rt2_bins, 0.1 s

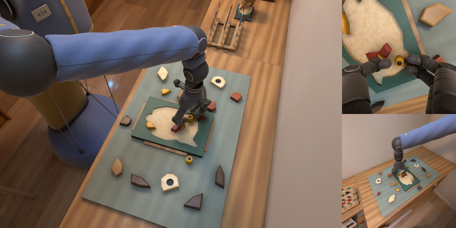R 784 -54 47, -1 0 -100, 34 94 0, 33, tips 0 -29 159, 15 27 161, -15 27 160. Base. Camera 980 -578 893, -26 49 -83, 88 47 0

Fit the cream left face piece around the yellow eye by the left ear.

0 128 128 130 128 128 128 199 128 128 128 128 128 128 128 128 128 128 128 128
